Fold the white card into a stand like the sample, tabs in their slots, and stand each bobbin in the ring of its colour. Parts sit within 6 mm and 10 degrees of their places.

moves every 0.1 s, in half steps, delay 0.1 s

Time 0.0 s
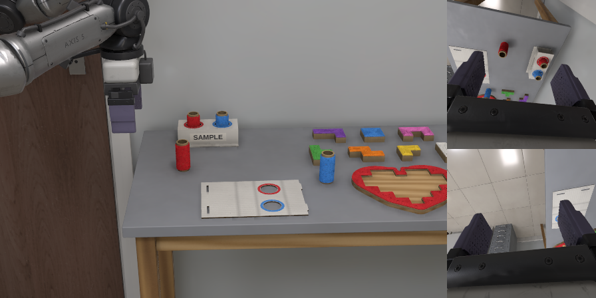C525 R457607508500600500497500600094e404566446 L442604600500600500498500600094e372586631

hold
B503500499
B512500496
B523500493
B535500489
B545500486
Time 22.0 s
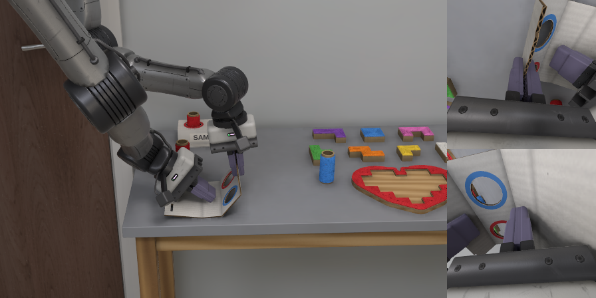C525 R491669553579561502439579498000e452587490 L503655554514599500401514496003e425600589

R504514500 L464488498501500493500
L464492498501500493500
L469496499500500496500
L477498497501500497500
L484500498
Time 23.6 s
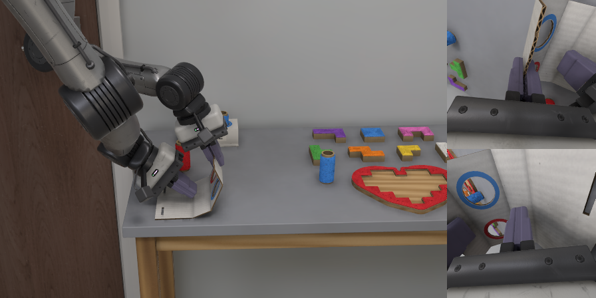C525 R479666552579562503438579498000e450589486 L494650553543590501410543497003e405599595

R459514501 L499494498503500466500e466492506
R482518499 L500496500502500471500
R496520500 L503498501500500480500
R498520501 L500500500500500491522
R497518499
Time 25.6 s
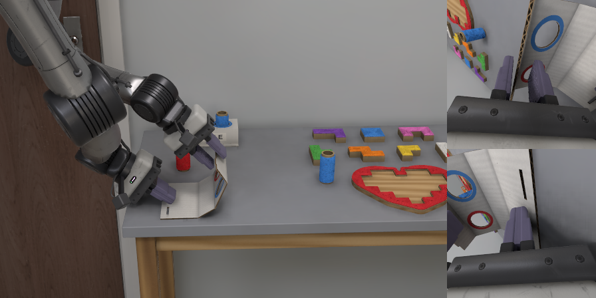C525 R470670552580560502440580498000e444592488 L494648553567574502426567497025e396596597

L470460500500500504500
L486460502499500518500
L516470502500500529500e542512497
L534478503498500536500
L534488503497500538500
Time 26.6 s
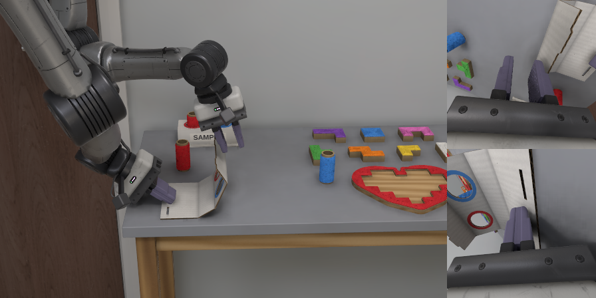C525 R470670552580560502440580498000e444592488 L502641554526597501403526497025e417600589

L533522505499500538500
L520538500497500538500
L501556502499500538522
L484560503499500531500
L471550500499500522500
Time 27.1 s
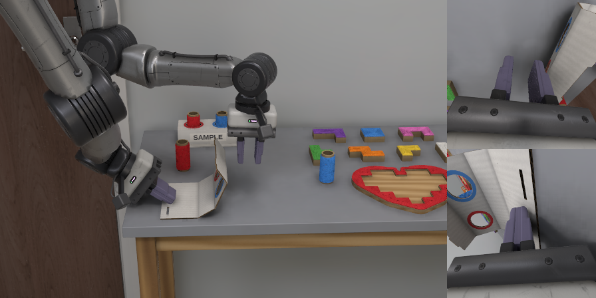C525 R470670552580560502440580498000e444592488 L509650554490600500401490497025e437598584

L461522500499500513500
L456494500
L450486500
L445490500e450506511
L450498500
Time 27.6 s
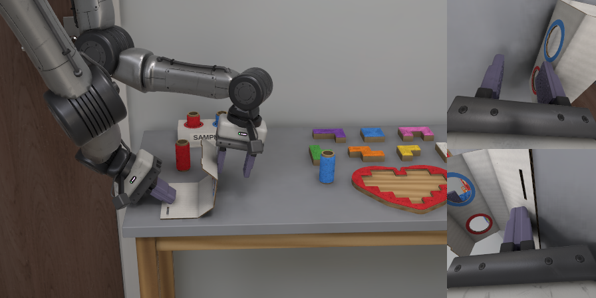C525 R470670552580560502440580498000e444592488 L499655553479598499402479497046e433599583

L457502502
L472504501
hold
hold
hold
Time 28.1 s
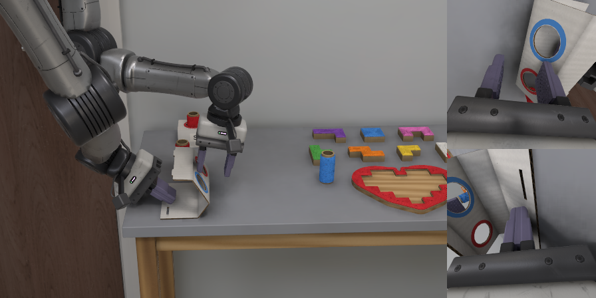C525 R470670552580560502440580498000e444592488 L491654553479598499402479497046e425599584

L483508501
L468516501
L465518500
R497514499 L474516501
R497504499 L486512502
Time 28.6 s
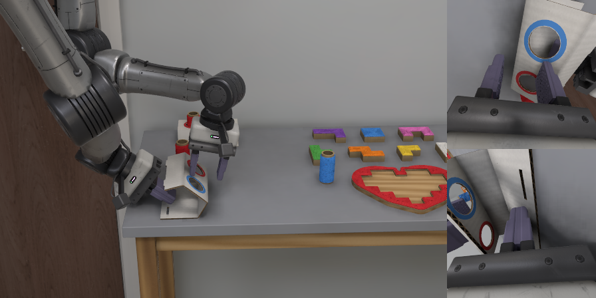C525 R470670552580560502440580498000e444592488 L486657553479598499402479497046e421599585

R489492500 L490508502
R451490498e493504490 L490506502
R418490497e468514488 L487508501
R427494497e459516487 L485512500
R462500499e469512490 L483514501
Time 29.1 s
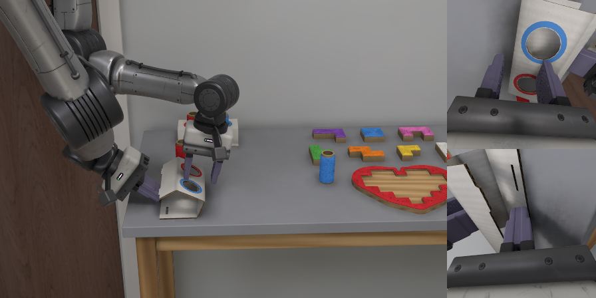C525 R461667552579561503439579498000e441593485 L483658553479598499402479497046e419600585

R496500500e488504497 L487514499
R513500501 L489512500
R529502500 L491510500
R538504503
R534504503
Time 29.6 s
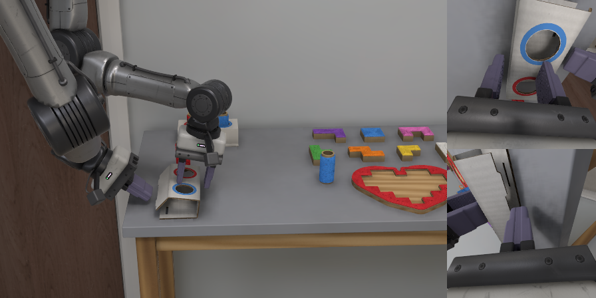C525 R459667552579562503438579498000e439594484 L480661553479598499402479497047e416599585

R524504500
R513504499
hold
hold
hold
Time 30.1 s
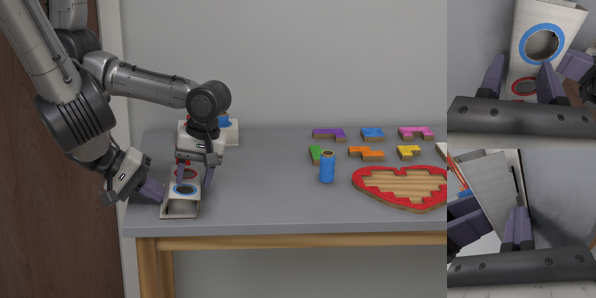C525 R464668552579562503438579498000e441593485 L480661553479598499402479497046e416599585

L494502501
L491502500
R503500501 L489504500
L491504500
hold
hold
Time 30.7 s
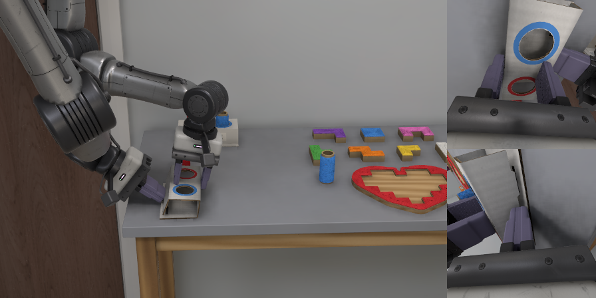C525 R464668552579562503438579498000e441593485 L478661553479598499402479497047e415599585

L496506500
L496510500
L494508501
L493504499
L489504500
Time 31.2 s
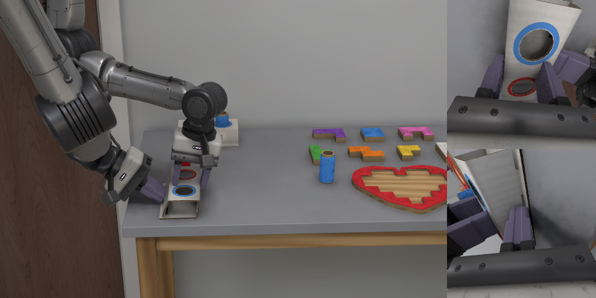C525 R465668552579562503438579498000e441593485 L478662553479598499402479497047e414599585

R502500499 L488502499
R506500499
R509502500 L493504499
R511502500
R513500499
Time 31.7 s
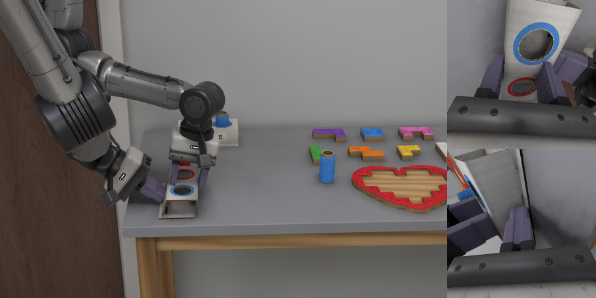C525 R464668552579562503438579498000e441593485 L477662553480598499402480497047e413599585

R515500500
R515502500 L493506499
R515502500 L493508499
hold
L491508500
hold
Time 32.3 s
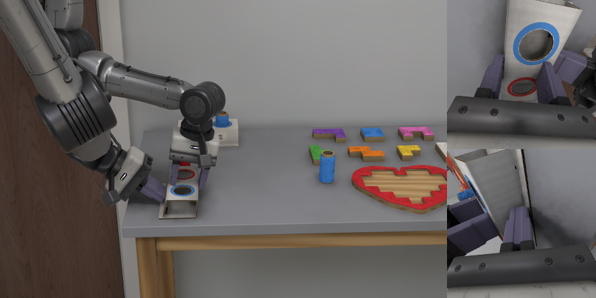C525 R465668552578562503438578498000e441593485 L477662553480598499402480497047e413599585

hold
hold
L489506500
L487506499
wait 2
R513500499
L491508500
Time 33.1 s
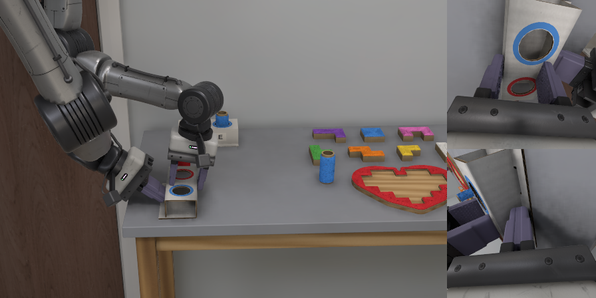C525 R465668552578562503438578498000e441593485 L476662553480598499402480497048e413599586

hold
hold
L491510500
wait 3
R509500500 L489512500
R506500499 L488514499
R504500500 L488516499
R504500498 L488518499
hold
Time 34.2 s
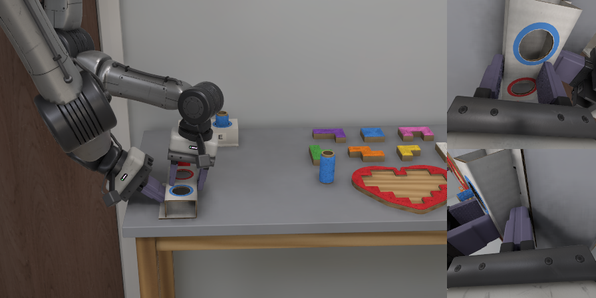C525 R465668552578562503438579498000e441593485 L476662553480598499402480497048e413599585

L488518499
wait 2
R500498500 L488520499
R497498499 L488522499
R495498498 L488524499
R495498498 L488524499
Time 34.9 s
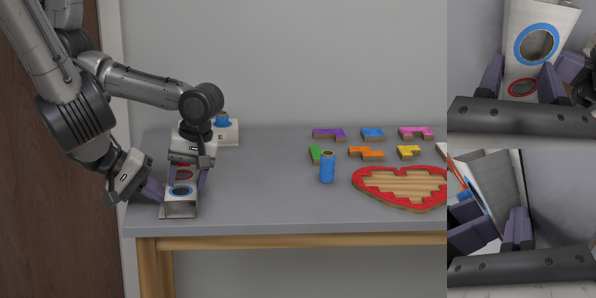C525 R465669552578562503438579498000e440594485 L476662553479598499402479497049e413599585

hold
hold
hold
hold
R492500497
R490500498
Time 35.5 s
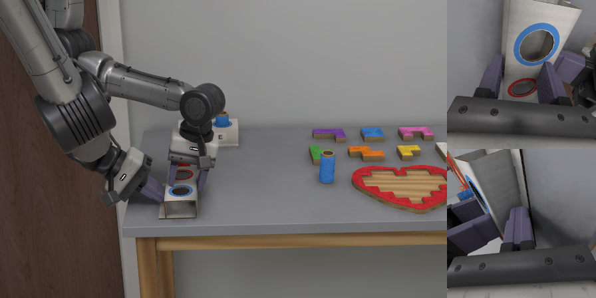C525 R465668552579561503439579498000e440594485 L476662553478597499403478497049e413599585

R492500497
hold
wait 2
L493514499
L497504499
L500496500e500500509
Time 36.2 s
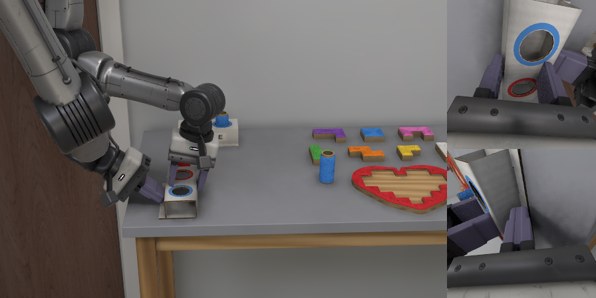C525 R464668552579561503439579498000e440594485 L476662553478597499403478497049e413599585

L503488501
L505488502
hold
hold
hold
hold
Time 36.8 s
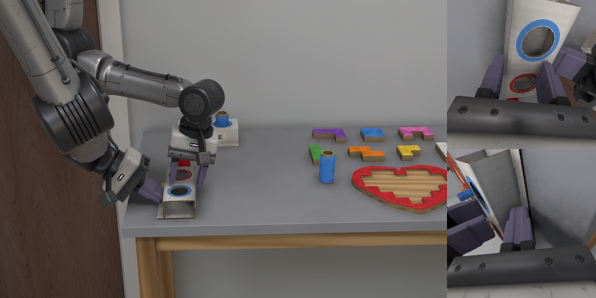C525 R464668552579562503438579498000e440594484 L476660553479598499402479497047e413599586

hold
L501500497
L503502497
hold
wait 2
R476488500 L500478500
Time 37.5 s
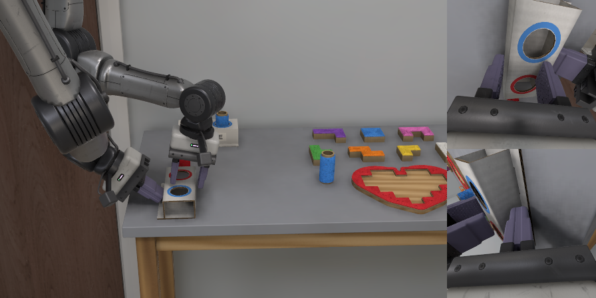C525 R463668552579562503438579498000e440594485 L477661553479598499402479497047e413599586

R447474499501500502540e492504486 L499452503
R424462496500500511540e490504478 L497434512501500497500
R418456497498500516540e489506474 L496432530500500496510
R429460498498500516540e487506480 L493454558500500491500
R449470498499500512540e488504488 L492480585501500487500
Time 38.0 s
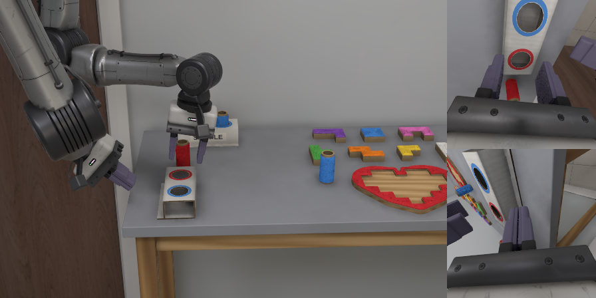C525 R447659551573568503432573497005e438595480 L477646557482598499402482497047e410599588

R474484501501500506540 L488496597501500487500
R492496501501500502540 L490500596501500487500
R500502500500500500540 L490502592502500484500e458486569
R500502500500500500540 L489504590502500484500
R500500500500500500540 L492518567501500488500
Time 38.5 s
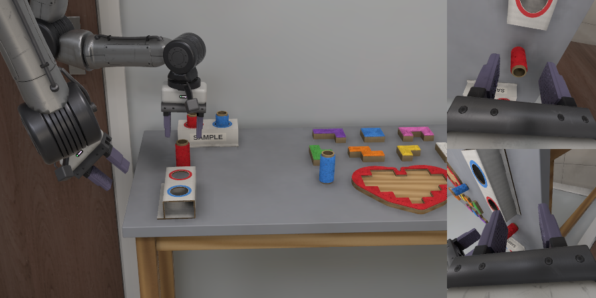C525 R442657551570571503429571497050e436595478 L474645582496600500400496497057e399597605

R502500499499500498540 L496530537
L499522512499500498500
hold
L499500503
hold
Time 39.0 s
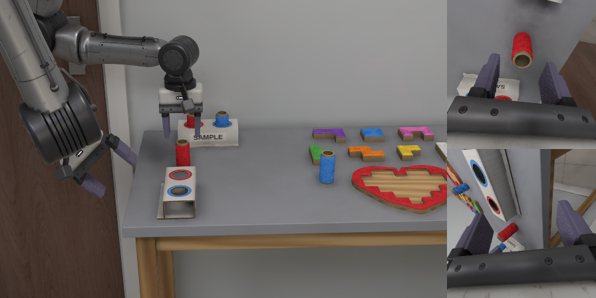C525 R442657551571570503430571497094e436595478 L473650590500600500400500497057e395595611

hold
hold
R501500502
R503500503
hold
hold
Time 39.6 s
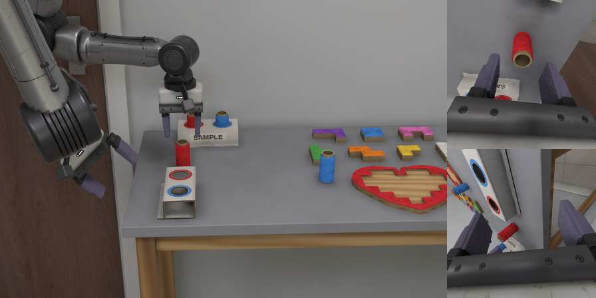C525 R443657552571570503430571497094e436595479 L473650590500600500400500497057e395595611

hold
L499520498
L499540498
L499544498
L500538500500500500472
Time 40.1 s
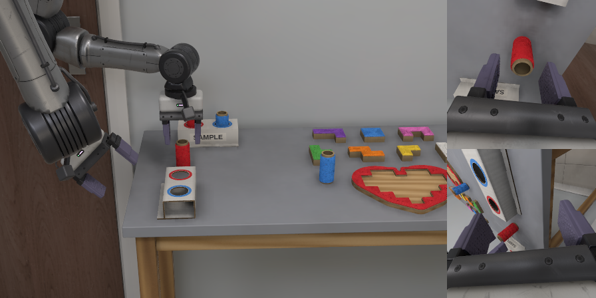C525 R443657552571570503430571497094e436595479 L473655589500600500400500496057e395595610

L501526502
L500514500
hold
L500502500
R502500499
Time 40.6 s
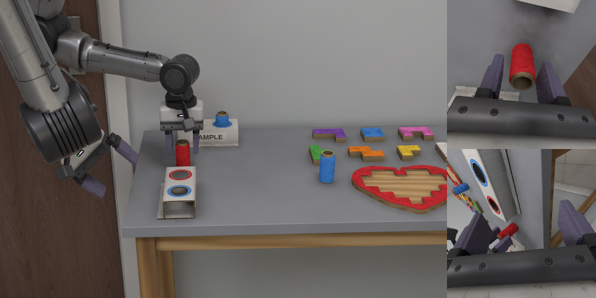C525 R443657552571570503430571497094e436595479 L473660589500600500400500496043e396595609

hold
hold
hold
L500476500500500500495e496498511
L499450498
L501432487
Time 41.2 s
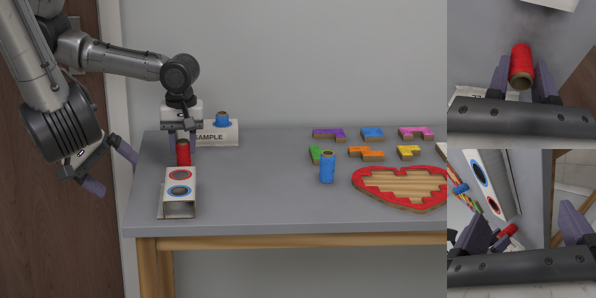C525 R443657552571570503430571497094e436595479 L473658589500600500400500496032e396595610

L501428467
L501446438
L500470417e510508454
L502488405
L502500410
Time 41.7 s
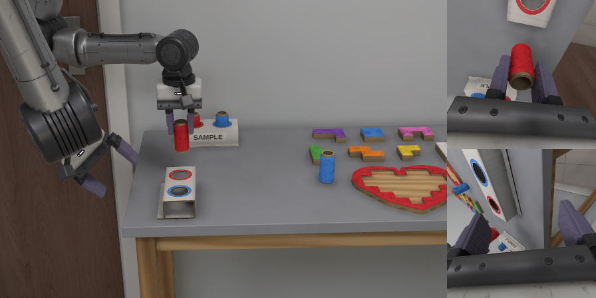C525 R443657552571570503430571497094e436595479 L473643577500600500400500496032e396596604

L502514431
L500524456
L501518482
hold
L500500500
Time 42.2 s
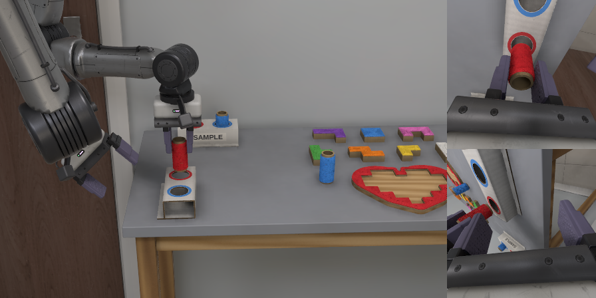C525 R443657552571570502430571497094e436595479 L473646562500600500400500496032e398597594

hold
hold
hold
L498514501
L496530500
L497546499e503502507
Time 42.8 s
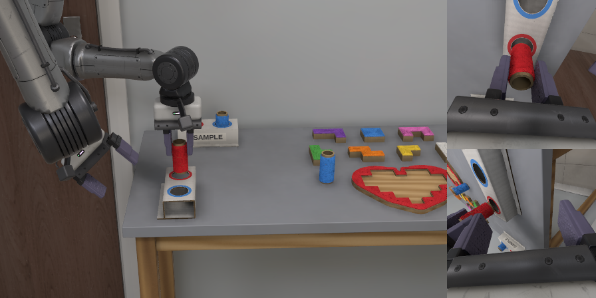C525 R443657552571570503430571497094e436595479 L473648562500600500400500496032e398597594

L500552500
L501544502
L500530500
L500516500
hold
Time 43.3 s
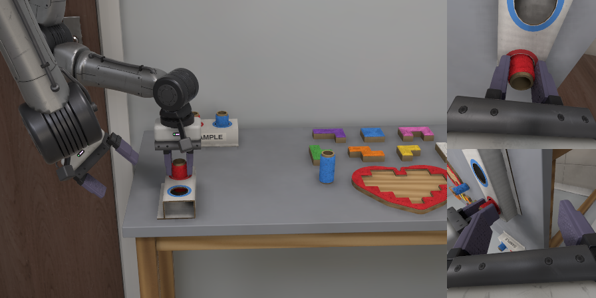C525 R443657552571570503430571497094e436595479 L473659562500600500400500496032e399597594

hold
L500500500502500499510
L500500500502500499509
hold
hold
hold
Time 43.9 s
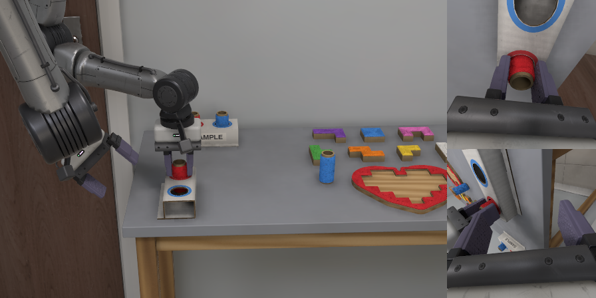C525 R443657552571570503430571497094e436595479 L473659562500600500400500496033e400597594

hold
L500486500500500500515
L500460500
L516440502
L544436505e533508501
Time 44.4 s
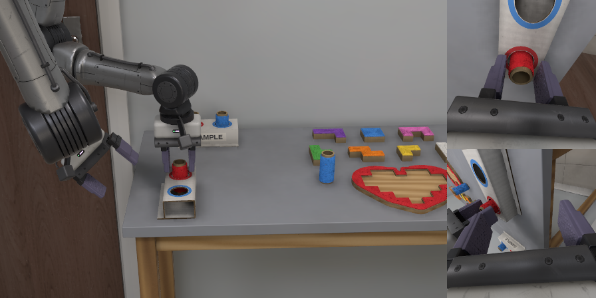C525 R443657552571570503430571497094e436595479 L473655562500600500400500496041e399597594

L574450509e564514500
L594476515e583514496
R500500500 L603494516e595510493
L607500514e598506494
L607500514e599500496
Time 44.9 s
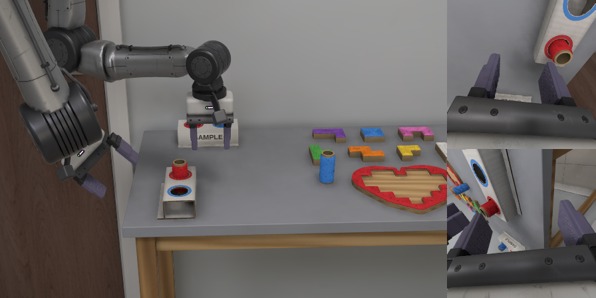C525 R443657552571570502430571497094e436595479 L493645564500600500400500496056e416600593

L605500515e597494497
L605498515e597488497
L605500515e597484497
L605500515
L605498515
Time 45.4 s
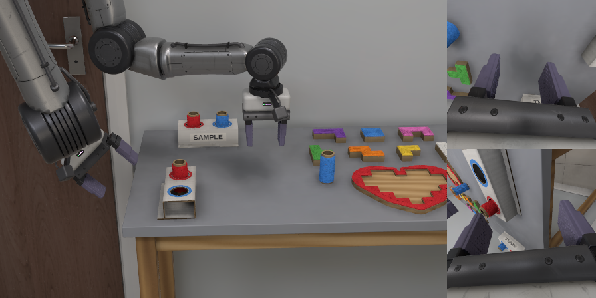C525 R443657552571570503430571497094e436595479 L518645568500600500400500496056e443598591

L605498515
L605498515
L589508513
L562524507
L532528503
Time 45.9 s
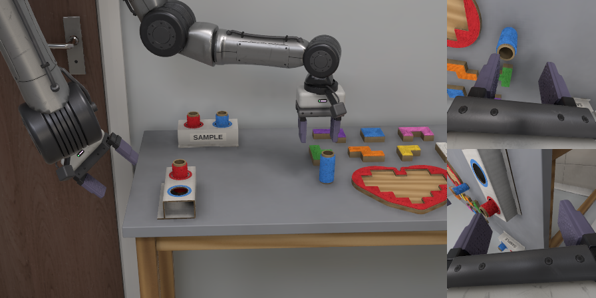C525 R443657552571570503430571497094e436595479 L549646572500600500400500496056e470587589

hold
L500504500
L498502501
hold
hold
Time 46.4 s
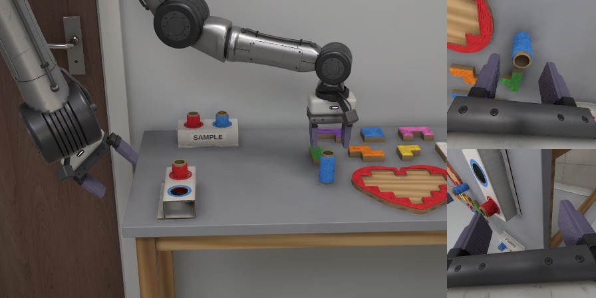C525 R443657552571570503430571497094e436595479 L553650573500600500400500496056e476584588

hold
L498500501
hold
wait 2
L500518500
L500538500
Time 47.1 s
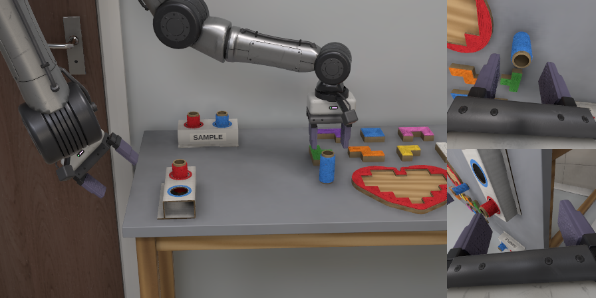C525 R443657552571570503430571497094e436595479 L553650573500600500400500496056e475584588

L500544500
L500538500500500500472
L500526500
L502512499
L500504500
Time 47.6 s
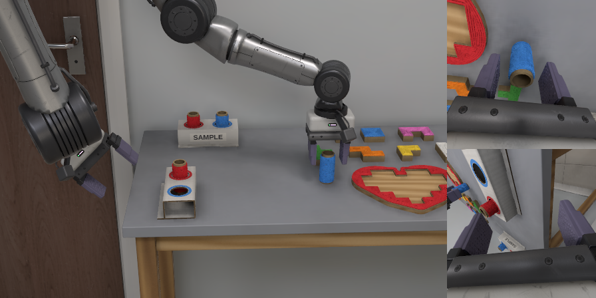C525 R443657552571570503430571497094e436595479 L553659573500600500400500496056e479581587

L500502500
hold
hold
hold
L500500500499500498496
hold
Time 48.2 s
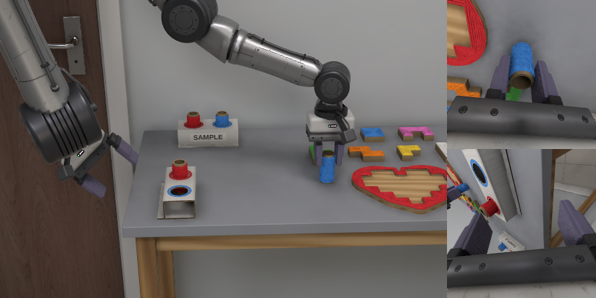C525 R443657552571570503430571497094e436595479 L553660573500600500400500496032e480580587

hold
hold
L500470500
L495440498
L474426492
